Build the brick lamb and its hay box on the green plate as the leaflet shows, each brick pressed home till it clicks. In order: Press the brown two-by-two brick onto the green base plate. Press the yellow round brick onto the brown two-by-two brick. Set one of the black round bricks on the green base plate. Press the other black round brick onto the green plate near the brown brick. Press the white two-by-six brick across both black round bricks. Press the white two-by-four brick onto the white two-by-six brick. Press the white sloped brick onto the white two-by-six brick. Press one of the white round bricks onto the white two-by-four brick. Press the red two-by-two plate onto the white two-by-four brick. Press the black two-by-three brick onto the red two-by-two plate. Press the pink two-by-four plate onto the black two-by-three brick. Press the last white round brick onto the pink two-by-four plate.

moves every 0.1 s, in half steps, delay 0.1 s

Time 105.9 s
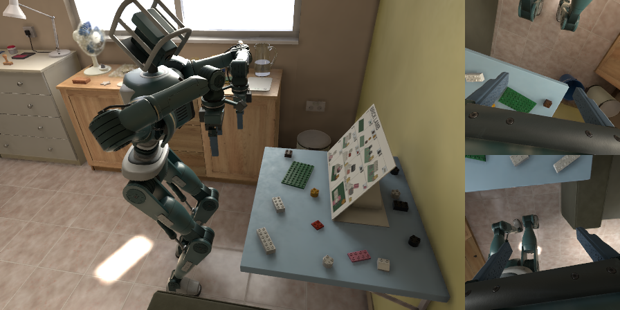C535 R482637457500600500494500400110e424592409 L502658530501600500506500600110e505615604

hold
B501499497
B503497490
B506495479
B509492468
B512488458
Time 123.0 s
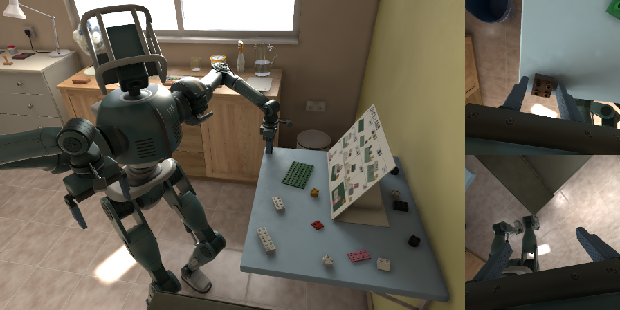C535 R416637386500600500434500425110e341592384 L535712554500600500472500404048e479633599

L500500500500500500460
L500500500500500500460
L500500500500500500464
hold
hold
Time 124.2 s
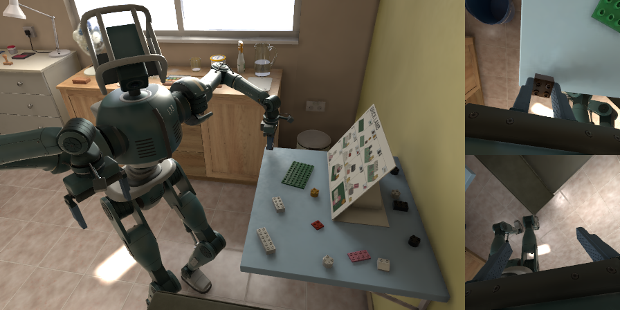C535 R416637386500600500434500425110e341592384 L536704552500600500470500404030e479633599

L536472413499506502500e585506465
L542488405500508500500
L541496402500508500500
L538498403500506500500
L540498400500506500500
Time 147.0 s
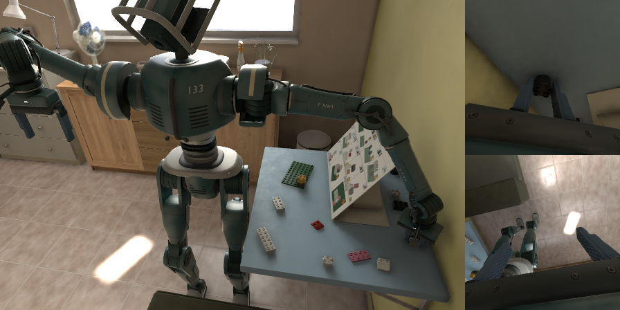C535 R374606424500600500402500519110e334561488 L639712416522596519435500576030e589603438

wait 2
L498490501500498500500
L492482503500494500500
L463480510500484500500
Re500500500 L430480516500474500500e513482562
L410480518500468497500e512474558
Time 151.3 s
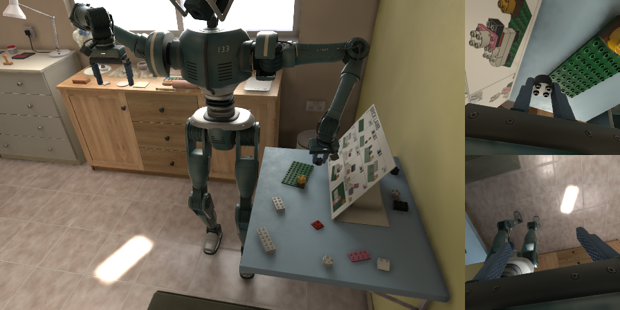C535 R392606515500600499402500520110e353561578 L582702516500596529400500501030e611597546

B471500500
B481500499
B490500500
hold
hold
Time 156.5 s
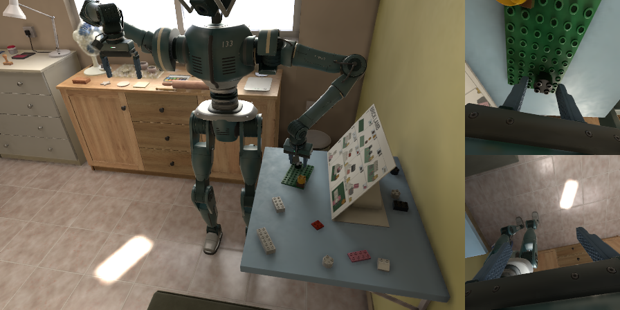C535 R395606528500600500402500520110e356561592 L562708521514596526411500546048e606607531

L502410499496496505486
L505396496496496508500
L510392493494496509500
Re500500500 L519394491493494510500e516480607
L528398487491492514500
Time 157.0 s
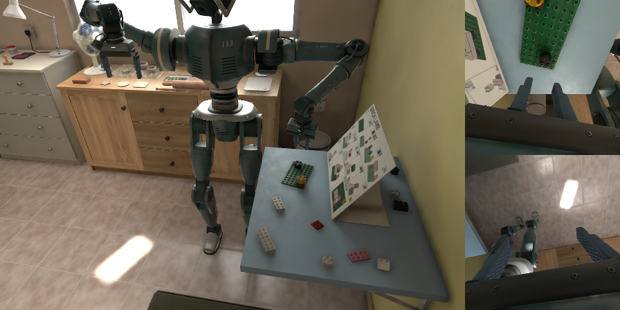C535 R395606528500600500402500520110e356561592 L564684520507597522410497543034e612599549

L540406481489488518500
L556412474485486521500
L567426466482486523500e486512589
L578438461480484524500e486516572
L584446459479482525500e486520555
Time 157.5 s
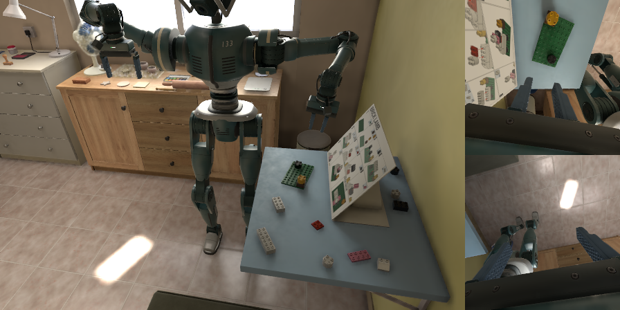C535 R395606528500600500402500520110e356561592 L577661513487599508407485533034e612598577

L584450459477482526500e488520538
L581452458474482526500e491520521
L581452458475482523500e495518511
L584452459475482523500e499518498
L584450459475484523500e501518492
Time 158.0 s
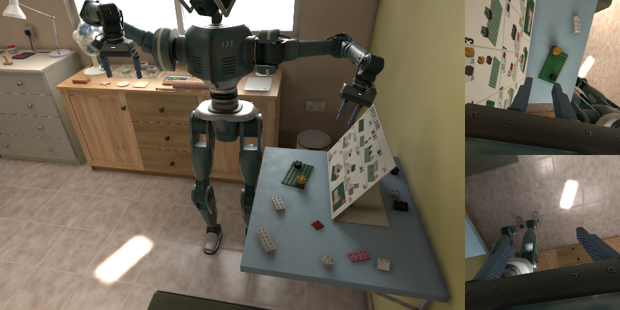C535 R395606528500600500402500520110e356561592 L599648502466592483408470523034e609604586

L584450456472484523500e505516479
L587452456473482520500e505514476
L585460458473482520500e506514471
L579476460473482520500
L564508466473484517500
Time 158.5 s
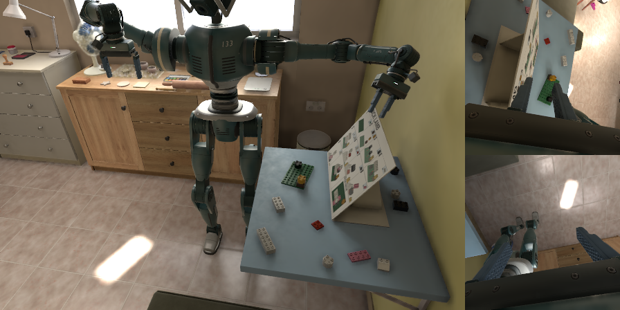C535 R395606528500600499402500520110e356561592 L621636492453576456412456518034e610608581

L548534475476484515500
L527542486484488509500
L511536495492494506500
L502522499497498502500
hold
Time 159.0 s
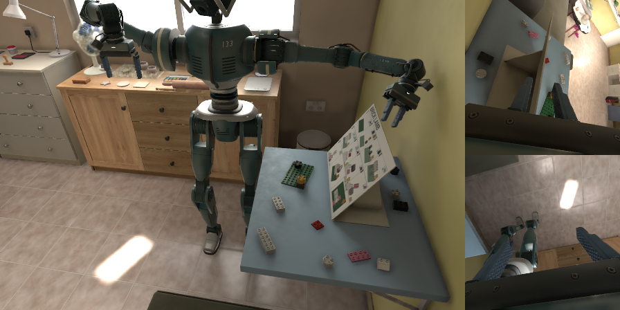C535 R395606528500600499402500520110e356561592 L630643487450564441415450517034e610612578

hold
hold
L494508502
L488516501
L487522502
L487524502
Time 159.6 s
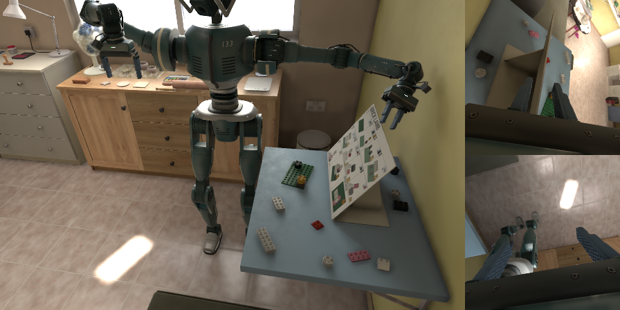C535 R395606528500600500402500520110e356561592 L629645487451564441415450517034e610613579

L487524502
L487520502
L491512501e495512506
hold
hold
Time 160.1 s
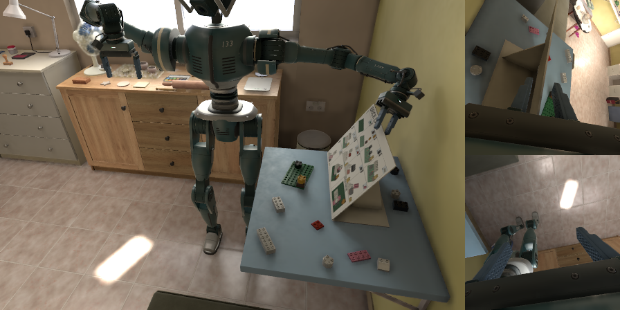C535 R395606528500600499402500520110e356561592 L626650488451564441415450517034e609615582

L500500500500500500497
hold
hold
L501500502500500500497
hold
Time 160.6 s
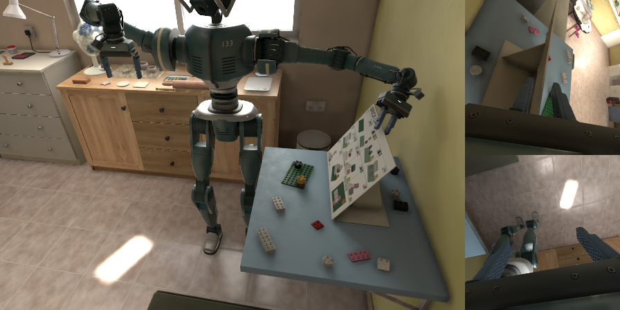C535 R395606528500600500402500520110e356561592 L626650488451564441415450517031e609616582

L500500500500500500497
hold
L500500500500500500497
hold
L500500500500500500497
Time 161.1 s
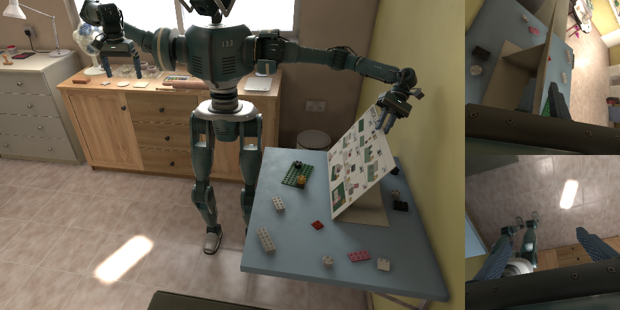C535 R395606528500600500402500520110e356561592 L626650488451564441415450517022e609615582

hold
L500500500500500500497
hold
L500500500500500500497
hold
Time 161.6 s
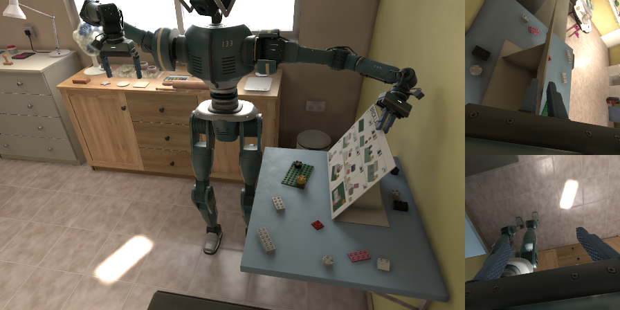C535 R395606528500600500402500520110e356561592 L626650488451564441415450517016e609615582

L500500500500500500497
hold
L500500500500500500497
hold
L500500500500500500497
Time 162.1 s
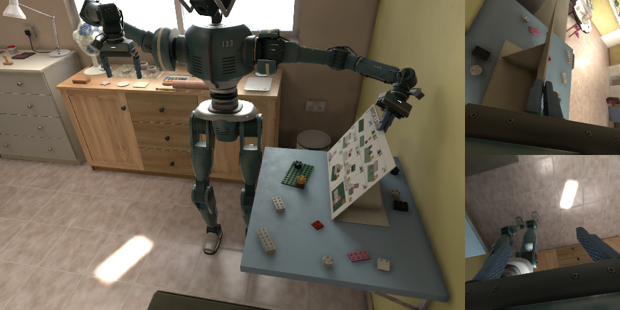C535 R395606528500600499402500520110e356561592 L626650488451564441415450517004e609615582

hold
hold
hold
hold
L491500504500500500507
L480498510
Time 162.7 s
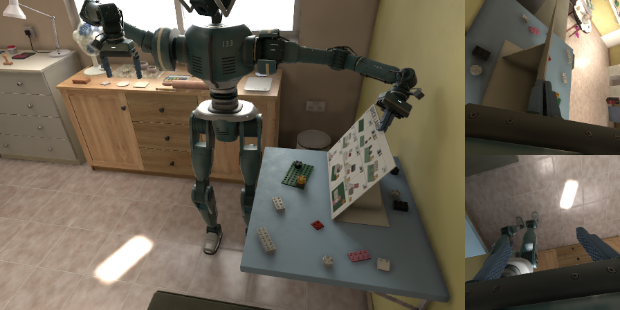C535 R395606528500600500402500520110e356561592 L626650488451564441415450517002e609615582

L473498514
L469498515
L472498516
L475498513
L486498508
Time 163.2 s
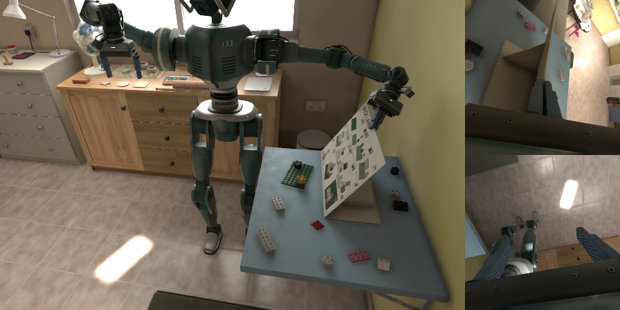C535 R395606528500600500402500520110e356561592 L619650491451564440415450517003e606616588

hold
hold
L500500500500500500531
hold
hold
L500502500
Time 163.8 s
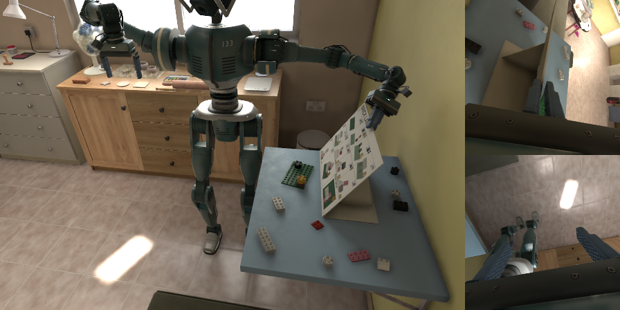C535 R395606528500600499402500520110e356561592 L618650492451564440415450517013e606616590

hold
hold
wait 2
L500498500
L507486500
L515474497
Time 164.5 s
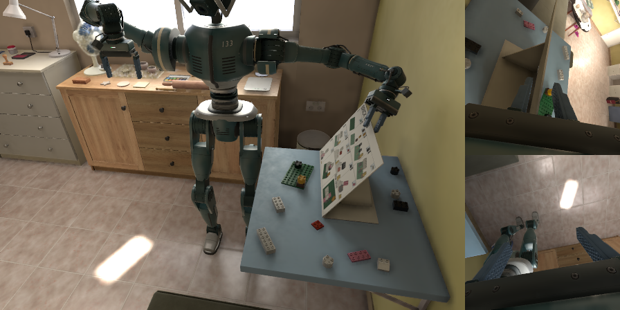C535 R395606528500600500402500520110e356561592 L618650492451564440415450517034e606616590

L519468496
L516470495e507498485
L510480497e503502490
Le500502497
hold
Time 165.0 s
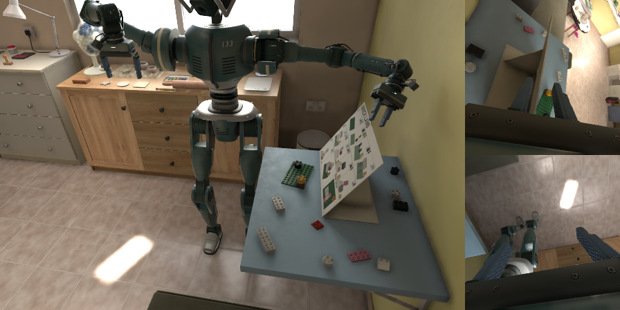C535 R395606528500600500402500520110e356561592 L621643491451564440415450517034e607615587

hold
L500488503503508498514
L501476509508516494500
L508472521515528489500
L517478537520540483500
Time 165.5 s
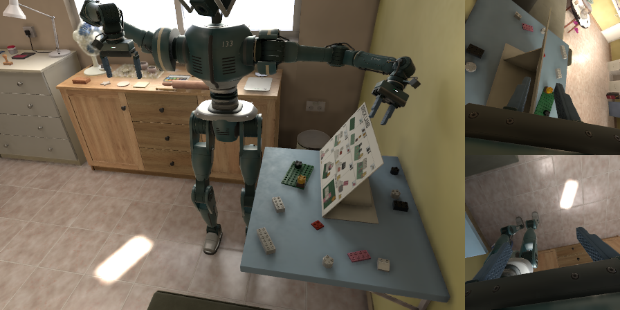C535 R395606528500600499402500520110e356561592 L621641492449566445415452520045e608613585

L526492546522548479500
L528506549521552475500
L529518543519552471500
L529522536518552470500e508456470
L525524524516552468500e506458471
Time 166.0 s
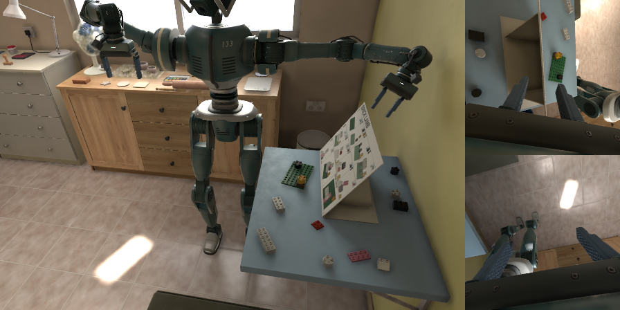C535 R395606528500600499402500520110e356561592 L628640503449584480420462547048e612603575

L522526514514552468500e503472470
L524528502508552467500
L528534497505552466500
L538544495502550466500
L547558493500550466500
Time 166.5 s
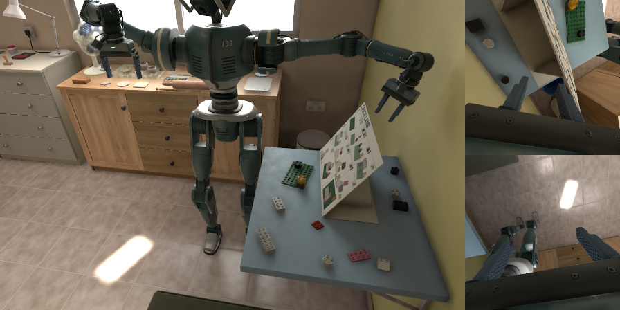C535 R395606528500600499402500520110e356561592 L634647506473596509441477577048e613596568

L560576498496548468500
L571590503496546471500
L572600507494540475500e500508497
L567606508492534479500
L557608508491528481500
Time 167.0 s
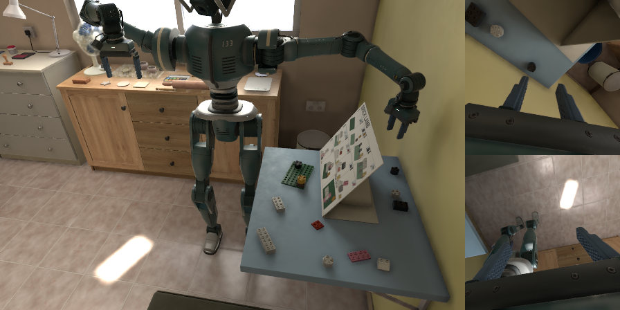C535 R395606528500600500402500520110e356561592 L650668506506599511475490596048e613596565

L549612509491526484500
L534606505492520489500
L520594503493514490500
L510568500495510494500
L506542501496506495500
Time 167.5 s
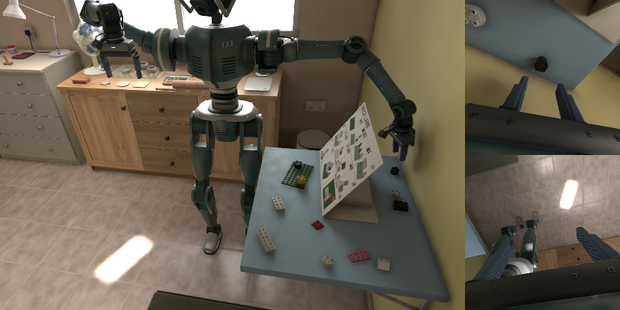C535 R395606528500600499402500520110e356561592 L661695507520598502495499600048e613599556

L503520500
hold
hold
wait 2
L499502498501504502500
L498506497501510504500
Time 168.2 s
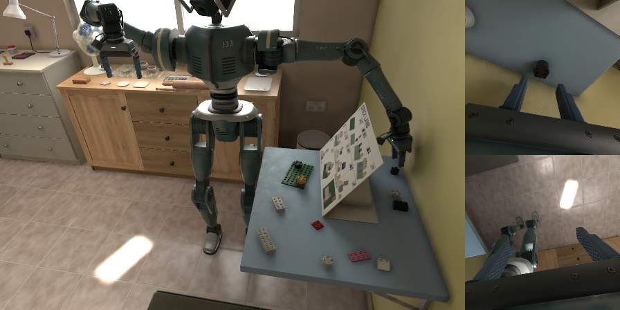C535 R395606528500600500402500520110e356561592 L662701508522598500498500600048e613600553

L496514495500520507500
L495524494500526510500
L496534495500522507500
L498542497501514504500
L500536500
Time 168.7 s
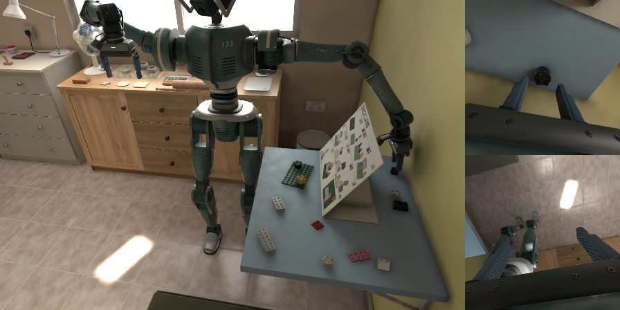C535 R395606528500600499402500520110e356561592 L661706506516599498514500599048e612602547

L502526499
hold
L500504500
hold
L500500500500500500460
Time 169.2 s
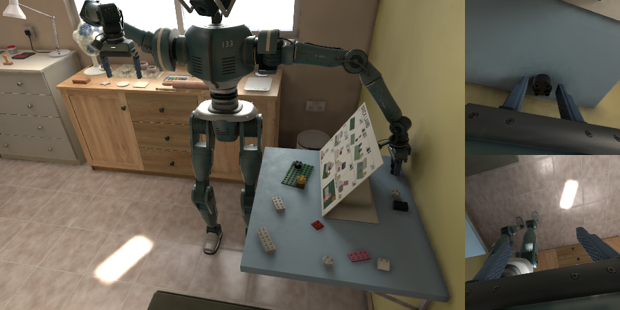C535 R395606528500600499402500520110e356561592 L661712506515599498517500599048e610604540

L500500500500500500460
L500500500500500500460
L499500498500500500464
hold
hold
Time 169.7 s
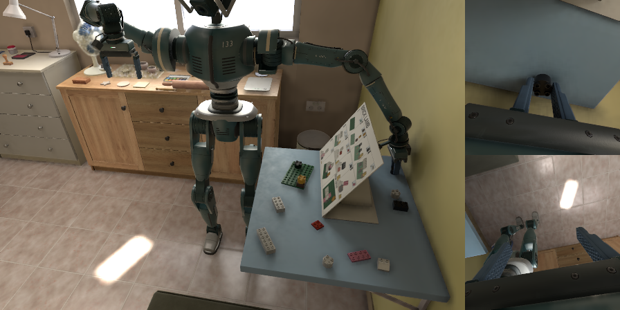C535 R395606528500600499402500520110e356561592 L661712506516599498517500599030e610604540

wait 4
L498502501
hold
hold
L498486501
L498464501
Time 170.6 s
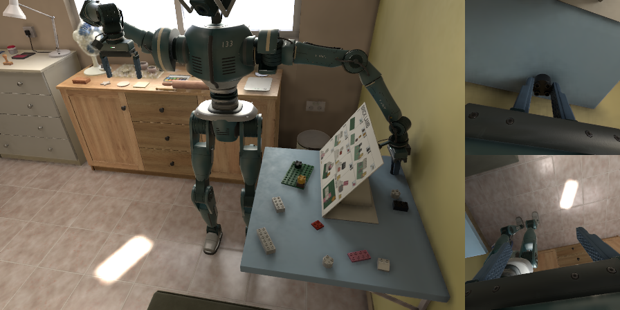C535 R395606528500600500402500520110e356561592 L661711506516599498517499599029e610604540

L497432500500500503500e519472570
Re500500500 L494404499e515466585
L493384500500498500500
L490376500500498497500
L483374500499496498500
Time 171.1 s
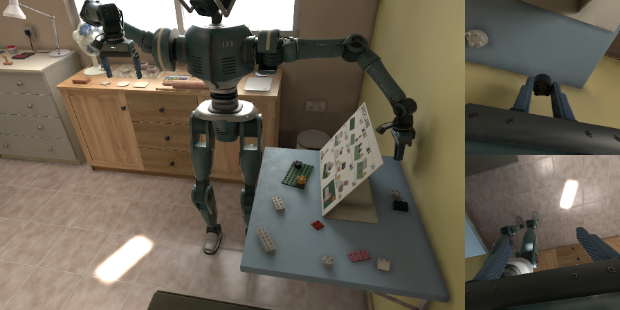C535 R395606528500600500402500520110e356561592 L659689506515599497516500599029e613597558

L476380500500496500500e495472561
L463384500501496502500e493478552
L452386498503496500500e491478546
L438394500503496500500e491480541
L424404501501494502500
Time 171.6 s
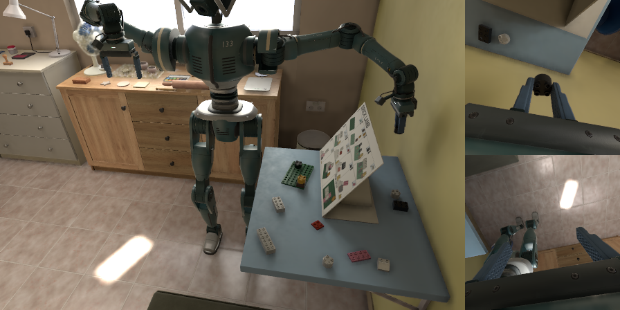C535 R395606528500600500402500520110e356561592 L651658506516599498512500599029e612590574

L408420500501492502500
L396438499501492502500
L386458499501492502500e495492516
L378478499501490502500e498498507
L376498499501490502500e501500494
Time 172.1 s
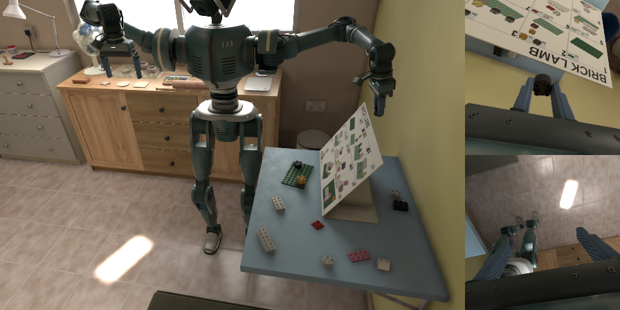C535 R395606528500600500402500520110e356561592 L625641506517599499504501600029e610585582

L373514499502488503500e505504484
L374528497502486503500e509506471
L379540497502484503500e511506457
L383552496501480502500e513514443
L392560494500474503500
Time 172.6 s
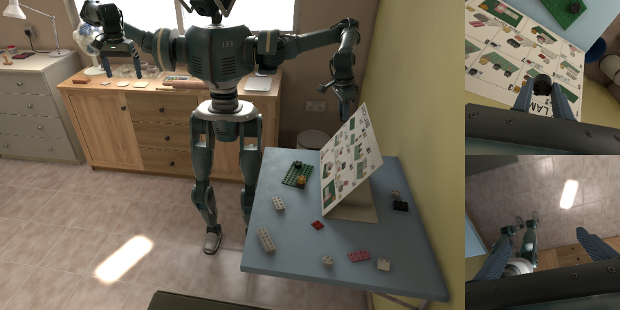C535 R395606528500600500402500520110e356561592 L594646505516599502491500600029e611586576

L414576494498462501500
L435588493500450500500
L449596495500444500500
L450596499500442500500
L438594506498448501500
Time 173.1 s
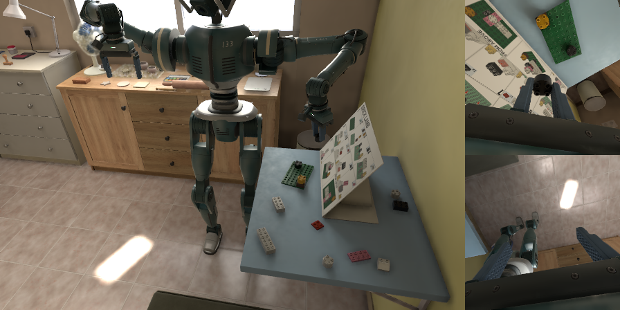C535 R395606528500600500402500520110e356561592 L574668504514599508453500588029e613592557

L425592510498458501500
L427594511500466500500
L437600509500470500500
L455598506500476500500
L474590504498484501500
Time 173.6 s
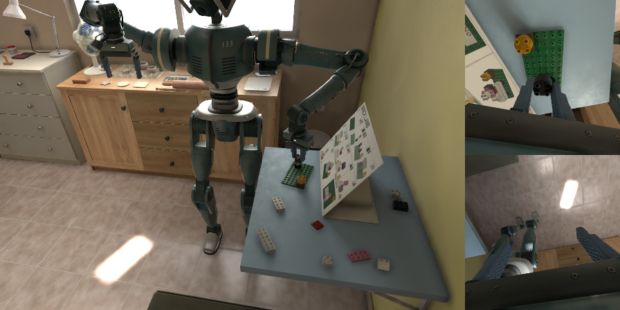C535 R395606528500600499402500520110e356561592 L557694506511599513426500568029e609605537

L487568502498490501500
L496544501500494500500
L500520500
L500506500
hold
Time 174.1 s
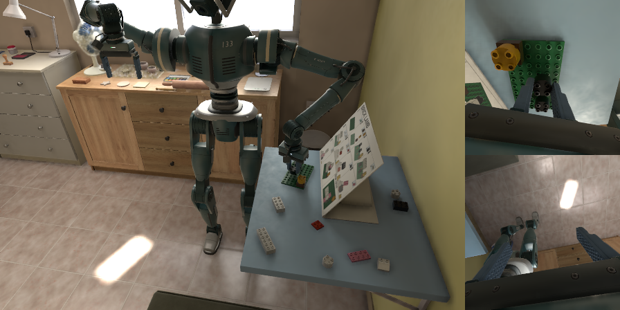C535 R395606528500600499402500520110e356561592 L554707507510599513422500563029e605613531

hold
hold
hold
L502498499
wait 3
L499506496498498501500
L498512494496498501500
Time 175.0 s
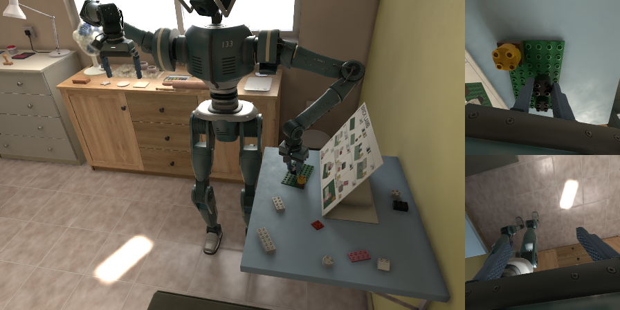C535 R395606528500600500402500520110e356561592 L554706506510599513422500563029e605613531

L499512498
L500510503500500500500
L501508504
L502508503
L501512502e497498492
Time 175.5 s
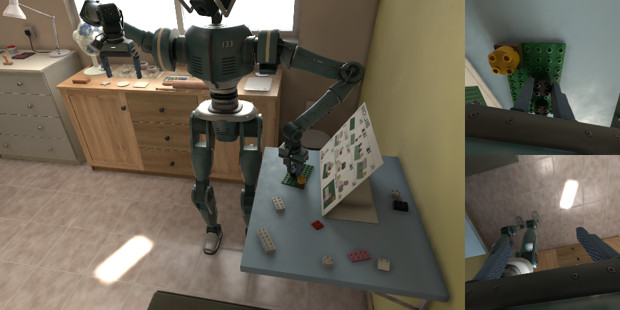C535 R395606528500600500402500520110e356561592 L554709506510599512422500562029e605614531

L499516498
L499520498
L499522498
L499520498
L499518498
L499510498
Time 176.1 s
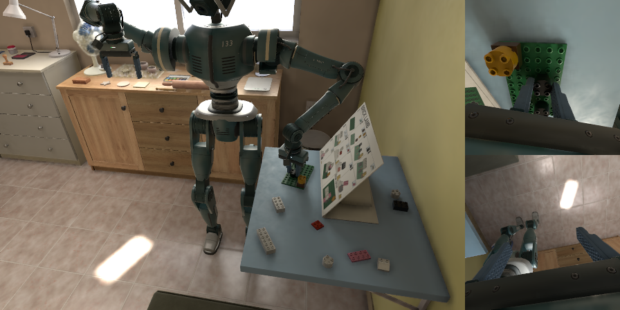C535 R395606528500600499402500520110e356561592 L555711507510599512421501562029e604614529

L499502498
hold
L499500498
hold
hold
L500500500498500501519
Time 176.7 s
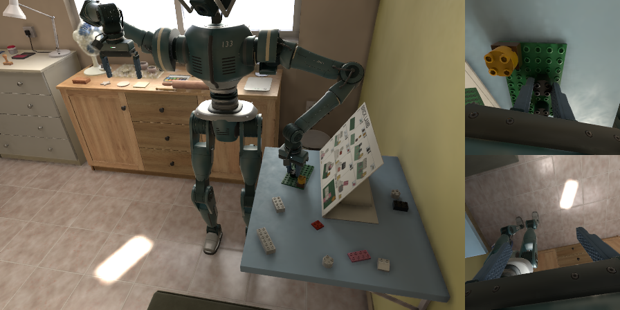C535 R395606528500600500402500520110e356561592 L555711506510599512421500562029e604614529

hold
hold
hold
hold
hold
L500492500
